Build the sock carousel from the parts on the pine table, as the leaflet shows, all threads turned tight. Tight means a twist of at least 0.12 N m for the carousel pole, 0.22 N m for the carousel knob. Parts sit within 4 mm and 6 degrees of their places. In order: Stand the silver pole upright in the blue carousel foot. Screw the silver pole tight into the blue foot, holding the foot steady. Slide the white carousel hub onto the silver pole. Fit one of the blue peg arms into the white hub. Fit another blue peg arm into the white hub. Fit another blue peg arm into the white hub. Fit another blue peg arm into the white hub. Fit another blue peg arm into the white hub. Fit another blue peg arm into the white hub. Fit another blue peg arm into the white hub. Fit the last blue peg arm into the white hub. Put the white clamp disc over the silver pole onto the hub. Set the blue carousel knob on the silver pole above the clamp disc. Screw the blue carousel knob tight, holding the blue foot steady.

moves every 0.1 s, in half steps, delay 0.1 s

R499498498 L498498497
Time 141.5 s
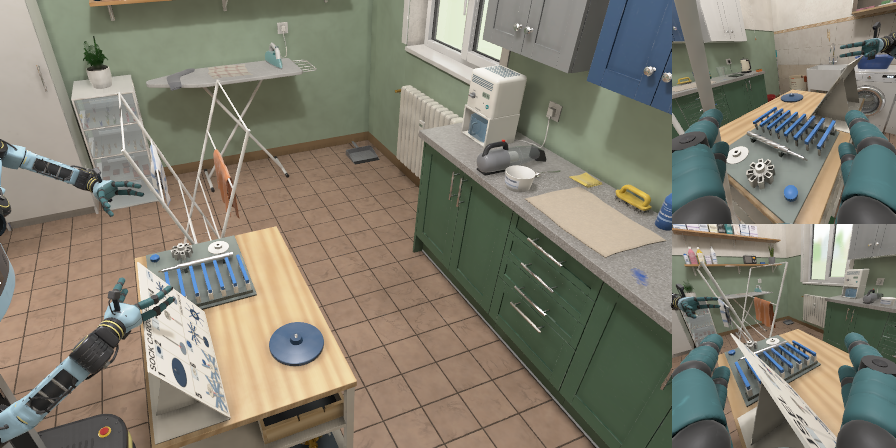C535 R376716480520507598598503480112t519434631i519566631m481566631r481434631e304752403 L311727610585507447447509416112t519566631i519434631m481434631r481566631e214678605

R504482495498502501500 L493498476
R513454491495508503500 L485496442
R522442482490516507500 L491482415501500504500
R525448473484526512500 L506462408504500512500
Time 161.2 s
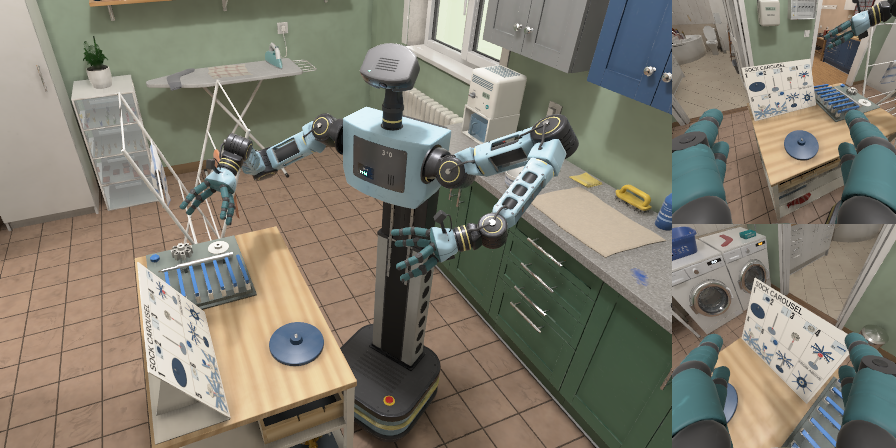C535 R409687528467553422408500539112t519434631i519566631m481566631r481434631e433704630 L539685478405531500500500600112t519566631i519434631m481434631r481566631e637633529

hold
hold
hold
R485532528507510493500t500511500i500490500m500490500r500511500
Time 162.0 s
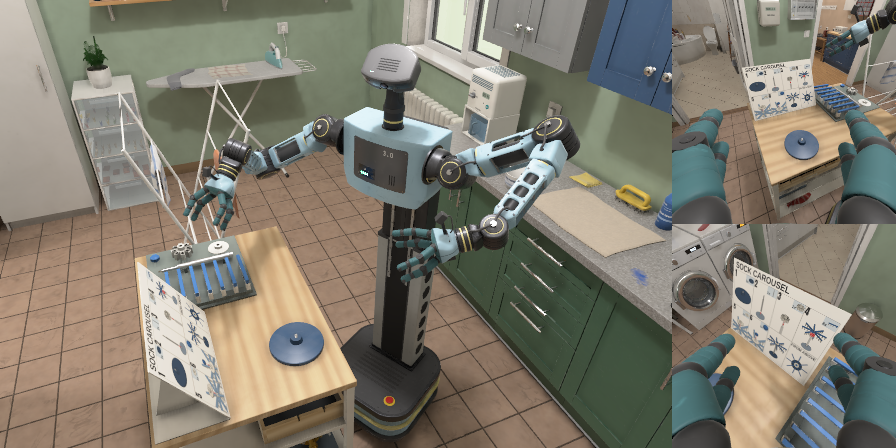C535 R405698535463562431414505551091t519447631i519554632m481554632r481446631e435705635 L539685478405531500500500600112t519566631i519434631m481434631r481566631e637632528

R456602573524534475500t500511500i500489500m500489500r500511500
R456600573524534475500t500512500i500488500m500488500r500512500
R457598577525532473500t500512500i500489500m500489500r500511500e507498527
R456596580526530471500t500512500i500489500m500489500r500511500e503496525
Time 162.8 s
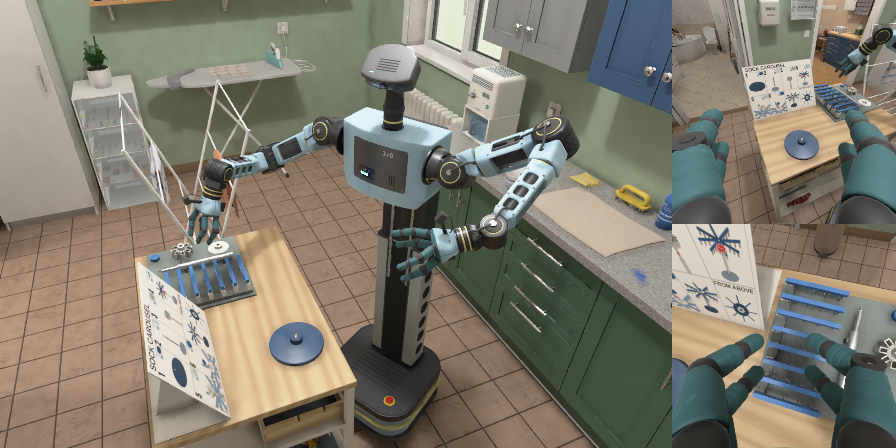C535 R389732562469589466440510580038t519473631i519528632m481528632r481473632e438707646 L539685478405531500500500600112t519566631i519434631m481434631r481566631e637633529

R457586595527522466500t500505499i500494498m500494498r500506498
R457584595527520466500t500501499i500498499m500498499r500502499
R457584595528520468500t500499500i500499500m500499500r500501500
R461584589530520469500t500499501
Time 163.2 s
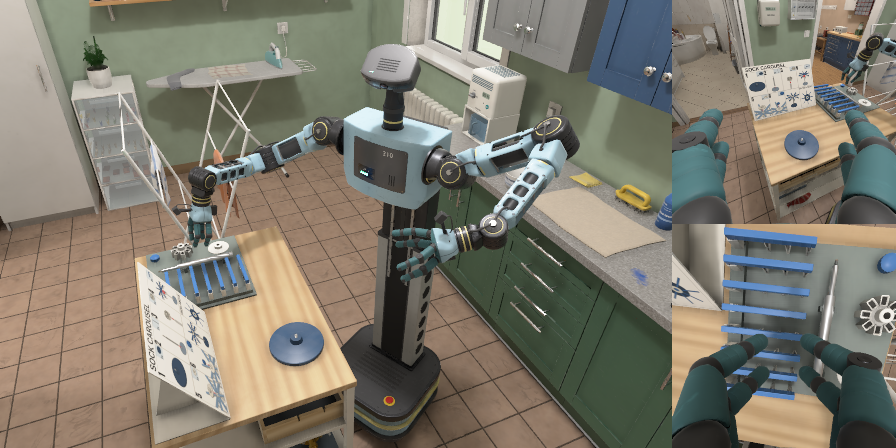C535 R382748578485598484453507588030t519477630i519523630m481523630r481477630e437706646 L539685478405531500500500600112t519566631i519434631m481434631r481566631e637633529

R465586579528520470500
R476590559520514481500
R485588538
R494562519
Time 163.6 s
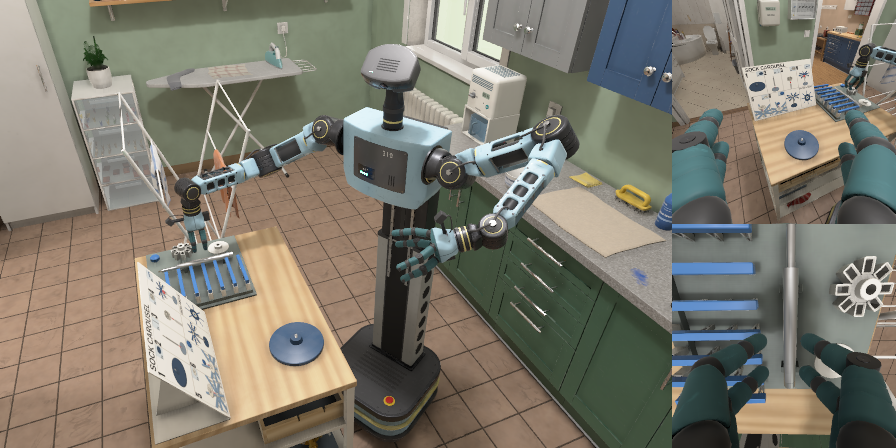C535 R376763591501600499463501593031t519476632i519524631m481524631r481476631e436706640 L539685478405531500500500600112t519566631i519434631m481434631r481566631e637633529

hold
R501508502
hold
hold
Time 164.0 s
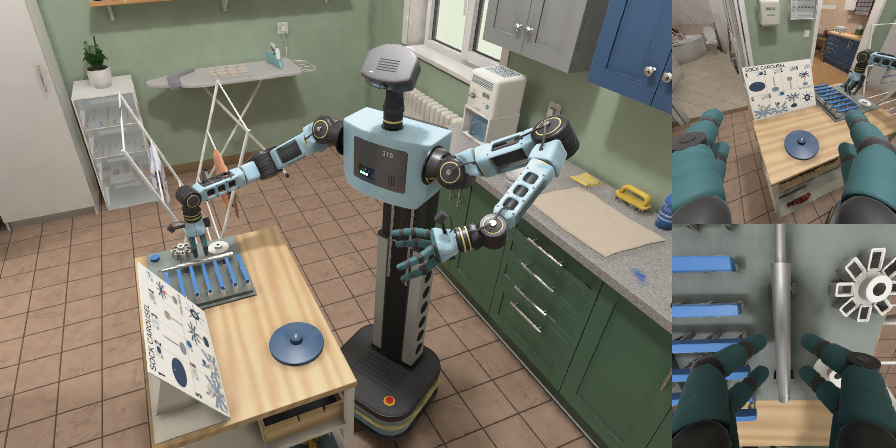C535 R376769592500600500463500593031t519476632i519524631m481524631r481476631e437708638 L539685478405531500500500600112t519566631i519434631m481434631r481566631e637633529

R499518498
R498536497
R499548496
R499550496
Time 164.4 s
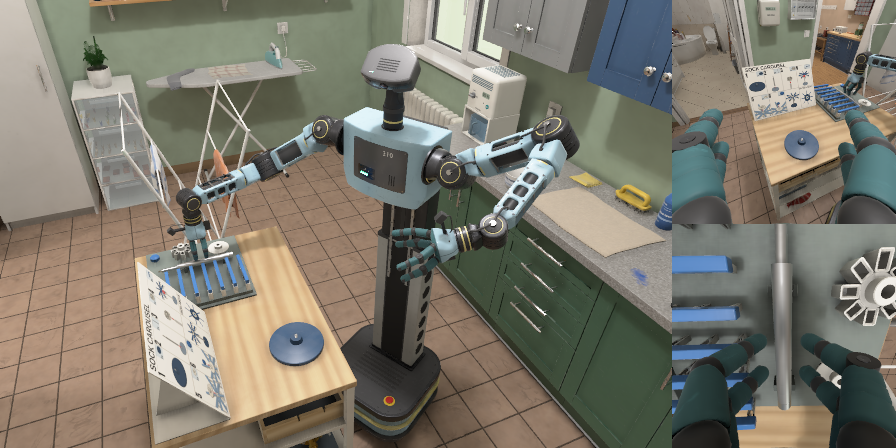C535 R375773592500600500463500593031t519476632i519524631m481524631r481476631e437709637 L539685478405531500500500600112t519566631i519434631m481434631r481566631e637633529

R500542497
R502536499t500506500i500495500m500495500r500505500
R501522502
R501512502t500506500i500495500m500495500r500505500
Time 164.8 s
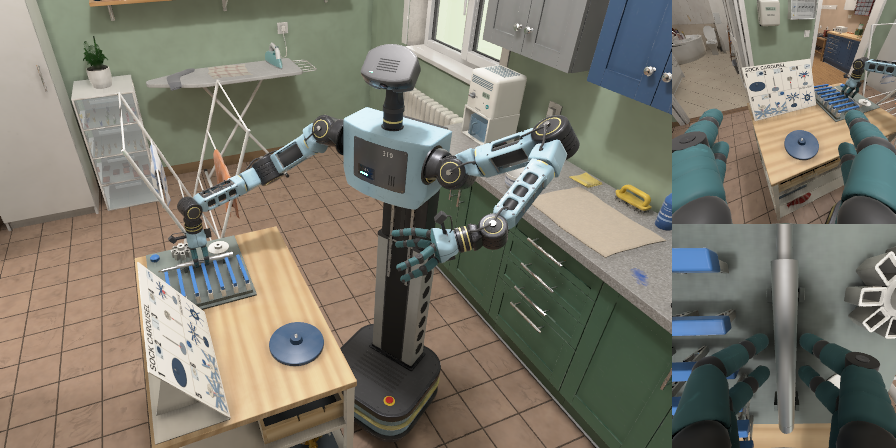C535 R375780591500600500463500593026t519479632i519521631m481521631r481478631e437710633 L539685478405531500500500600112t519566631i519434631m481434631r481566631e637633529

R501504502t500506500i500495500m500495500r500505500
Rt500506500i500495500m500499500r500505500
Rt500501499i500500499r500505500
Rt500504498i500497499m500497499r500502499
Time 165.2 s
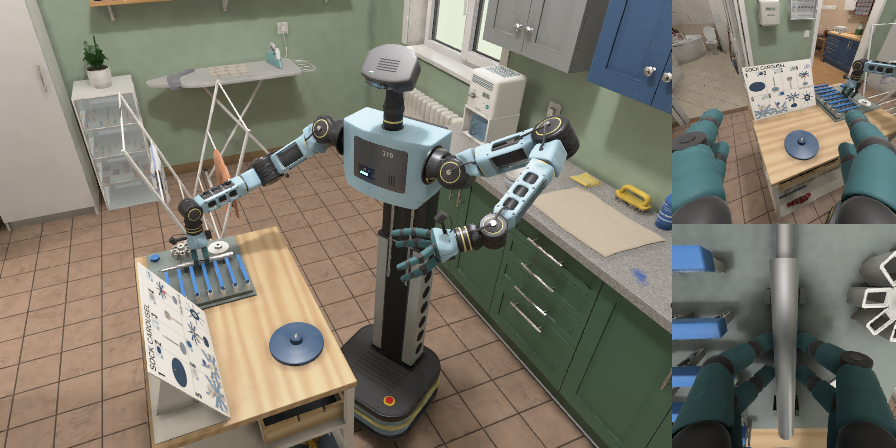C535 R375781591500600500463500593018t519484632i519519632m481519632r481483631e438711632 L539685478405531500500500600112t519566631i519434631m481434631r481566631e637633529

Rt500512495i500483494m500483494r500513495
Rt500519491i500471486m500471486r500525487
Rt500524488i500464480m500464480r500532481
hold
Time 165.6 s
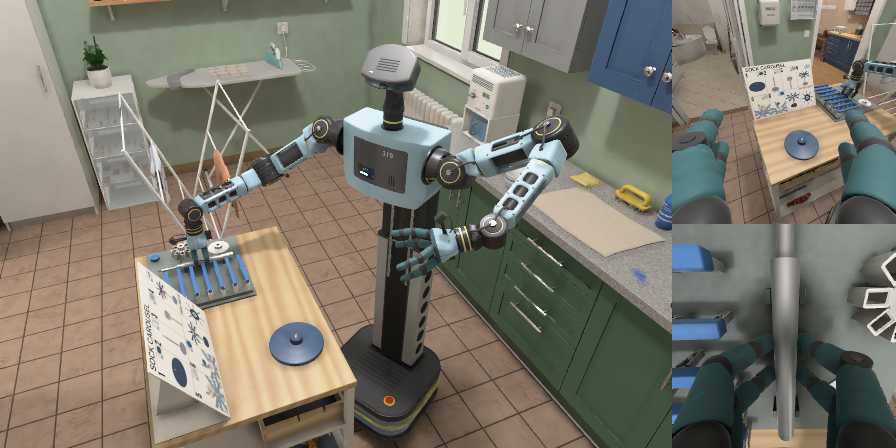C535 R375782591500600500463500593015t519486631i519517631m481517631r481486630e438711632 L539685478405531500500500600112t519566631i519434631m481434631r481566631e637633529

R504496502
hold
hold
hold
R501464502
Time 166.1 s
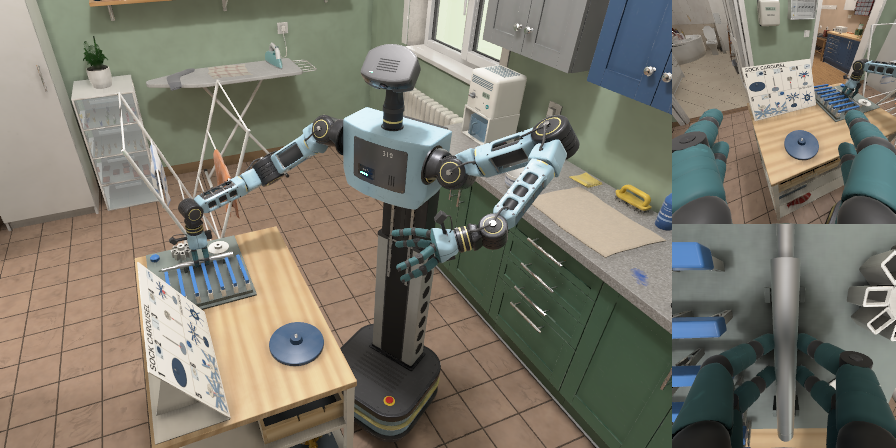C535 R375782591500600500463500593015t519486631i519517631m481517631r481486630e438711633 L539685478405531500500500600112t519566631i519434631m481434631r481566631e637633529

R501430502
R506404498e488474531
R513400494497498500500
R528412480490492503500
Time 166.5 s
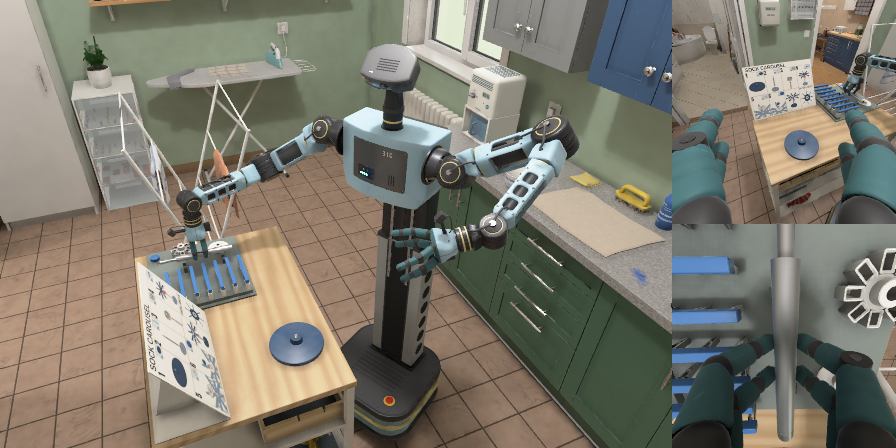C535 R375771591499600500463500593015t519486631i519517631m481517631r481486630e437709636 L539685478405531500500500600112t519566631i519434631m481434631r481566631e637633529

R544428466480484507500
R563446450473478510500
R575458439468474510500
R583466434465472510500
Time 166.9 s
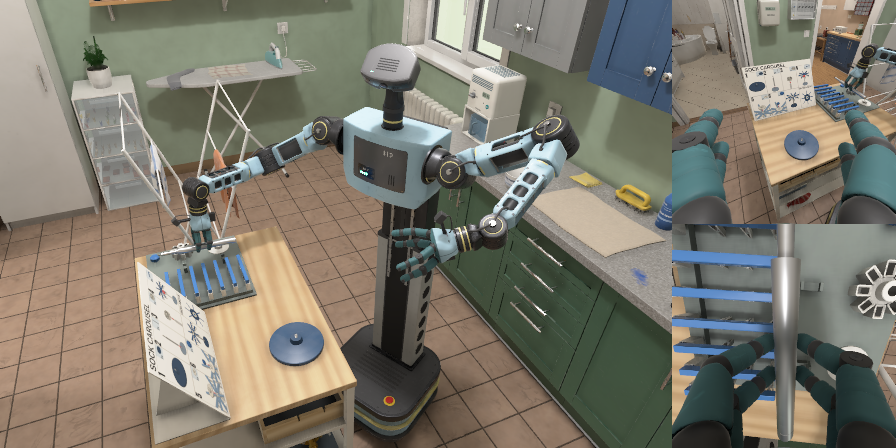C535 R383759584495599489455508589015t519486631i519517631m481517631r481486630e438707645 L539685478405531500500500600112t519566631i519434631m481434631r481566631e637632528

R586470431464470511500
R588470430463470509500
R585472430463472509500
R585472430463474509500e530520525
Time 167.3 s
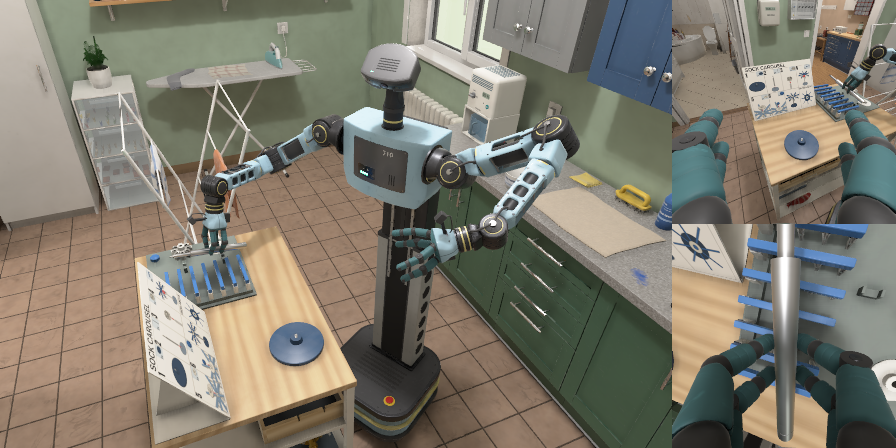C535 R397754572492594468439521577015t519486631i519517631m481517631r481486630e443710652 L539685478405531500500500600112t519566631i519434631m481434631r481566631e637632528

R585474430461474511500
R585474427459476512500
R585476427459476512500
R583478426459478515500
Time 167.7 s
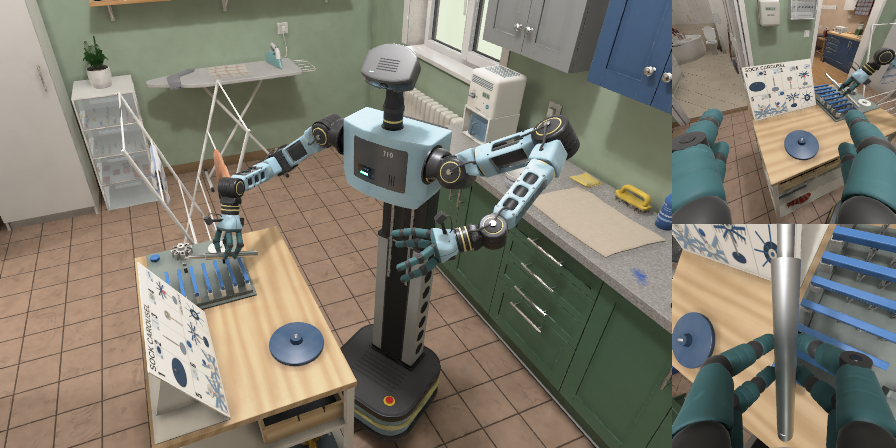C535 R411750559492584447427532561015t519486631i519517631m481517631r481486630e448714656 L539685478405531500500500600112t519566631i519434631m481434631r481566631e637633528

R583480426460480516500
R581480428460480519500
R581482428461482521500
R580482426459482522500
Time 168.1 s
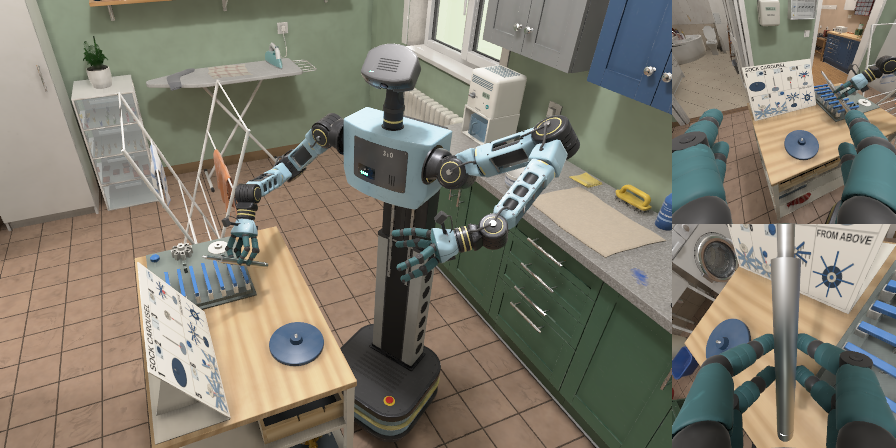C535 R424746546492569428418536544015t519486631i519517631m481517631r481486630e455720656 L539685478405531500500500600112t519566631i519434631m481434631r481566631e637633528

R580484426460484523500
R579486424460484523500
R577488426461484525500t500522489i500465479
R575488427461484525500
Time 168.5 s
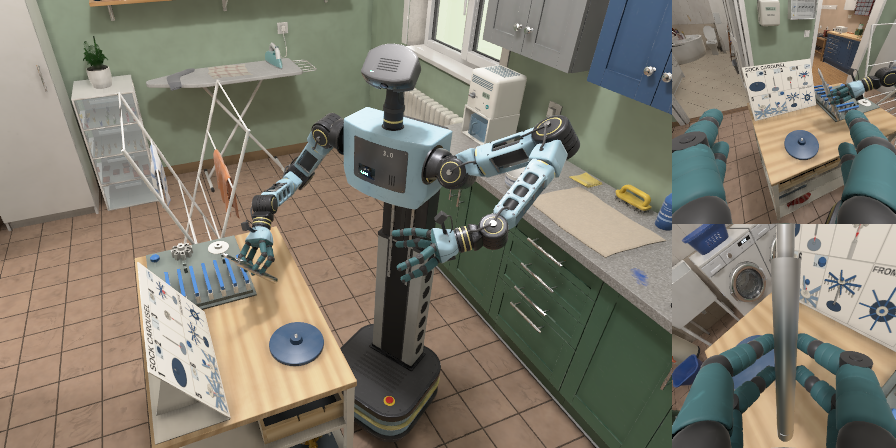C535 R437743533492551414410532528015t519486631i519517631m481517631r481486630e463727653 L539685478405531500500500600112t519566631i519434631m481434631r481566631e637633528

R575490427461486528500
R574490428463486527500
R575490427464486528500
R574490428464484528500
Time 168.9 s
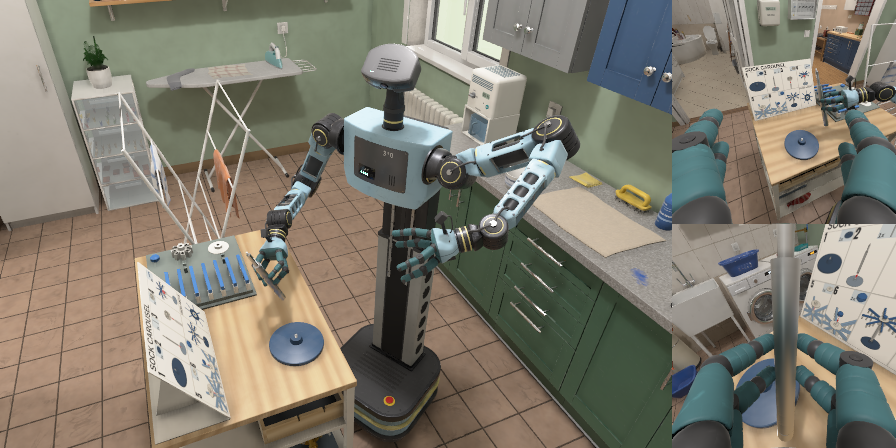C535 R450741520493530405404522514015t519486631i519517631m481517631r481486630e470732648 L539685478405531500500500600112t519566631i519434631m481434631r481566631e637633528

R574492428464484528500
R567496432464484528500
R559504438467484526500
R548524454475486520500
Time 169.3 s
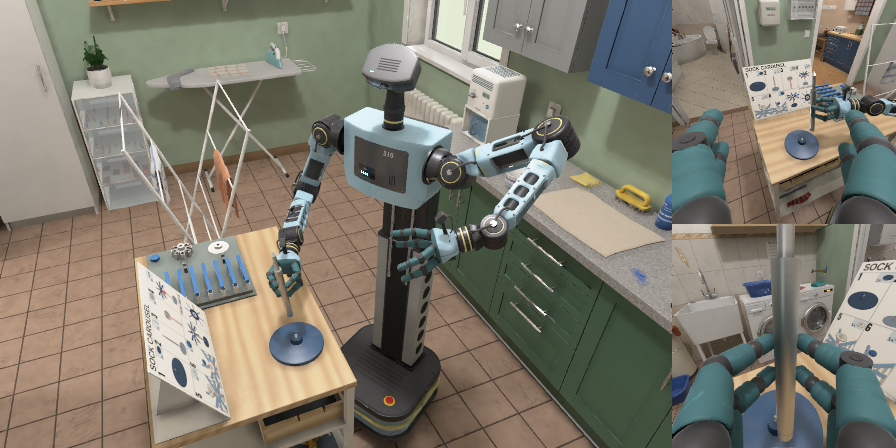C535 R462740507498508400400508502015t519486631i519517631m481517631r481486630e471734640 L539685478405531500500500600112t519566631i519434631m481434631r481566631e637633528

R534542468
R521538485495496506500
hold
hold
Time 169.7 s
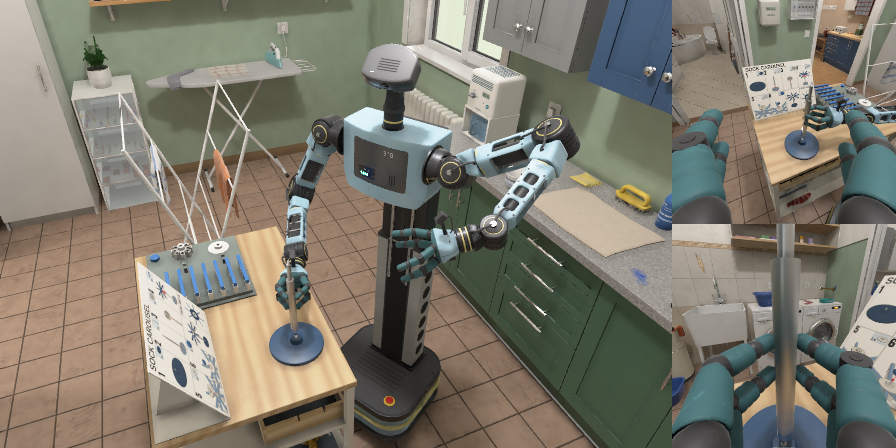C535 R468746501503500400400500497015t519486631i519517631m481517631r481486630e466733632 L539685478405531500500500600112t519566631i519434631m481434631r481566631e637633528

hold
hold
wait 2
R497498502
hold
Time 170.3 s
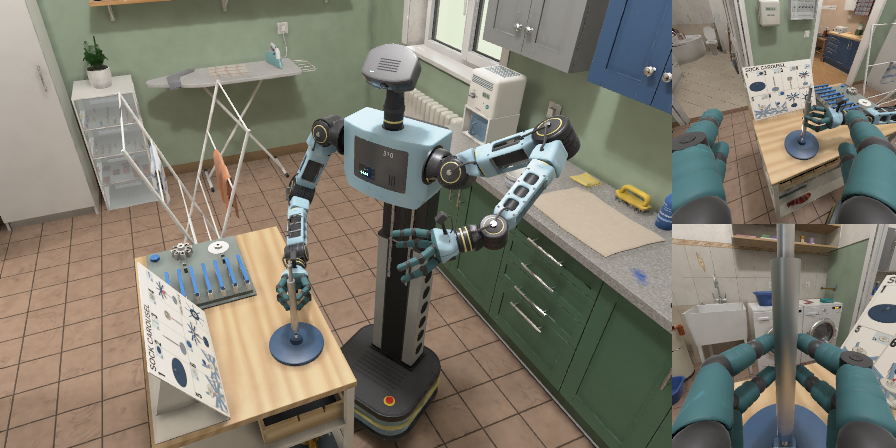C535 R468746501503500400400500497015t519486631i519517631m481517631r481486630e466733632 L539685478405531500500500600112t519566631i519434631m481434631r481566631e637633528

hold
R500500503
hold
Rt500521490m500466480
hold
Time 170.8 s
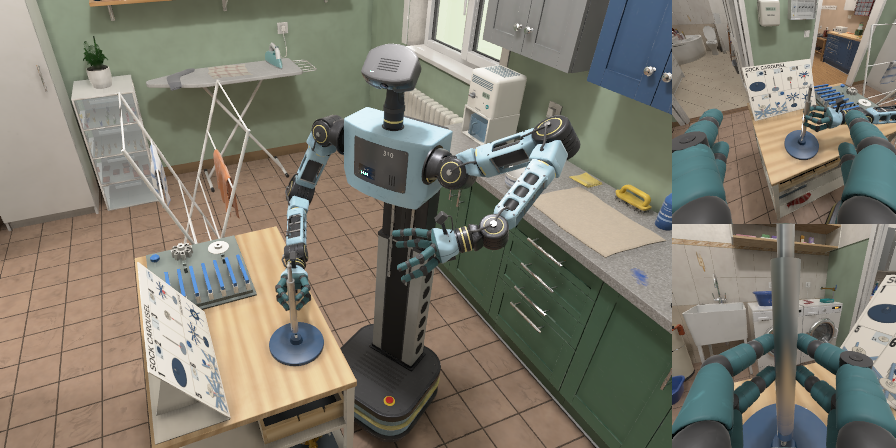C535 R468746501503500400400500497015t519486631i519517631m481517631r481486630e465733632 L539685478405531500500500600112t519566631i519434631m481434631r481566631e637633528

R500500503
R501504504
R502510503
R502512503497500500500
R504512502
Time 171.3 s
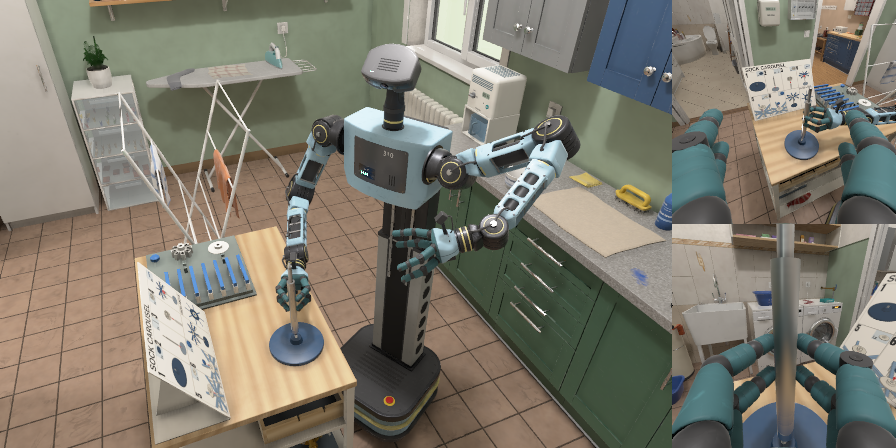C535 R468747501503500400400500497015t519486631i519517631m481517631r481486630e465733632 L539685478405531500500500600112t519566631i519434631m481434631r481566631e637633528

R502512503
R501512502
R500510503
R500510503
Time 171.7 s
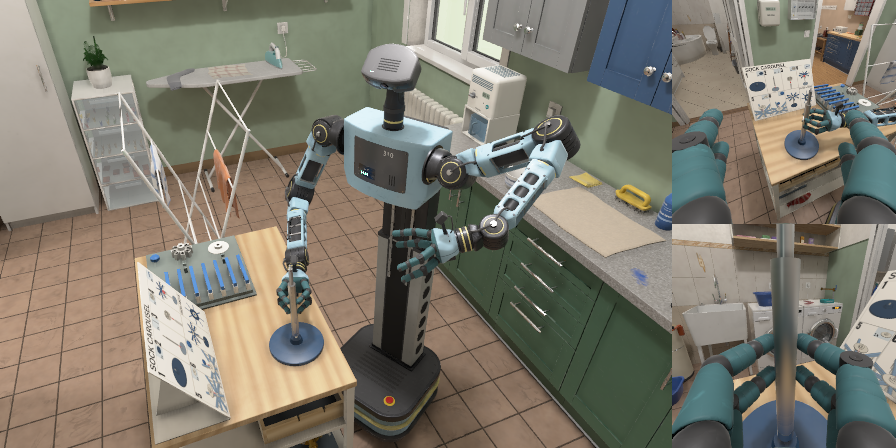C535 R468750501503499400400500497015t519486631i519517631m481517631r481486630e465733631 L539685478405531500500500600112t519566631i519434631m481434631r481566631e637633528

R500510503
R500512503
R500510503
R500506503
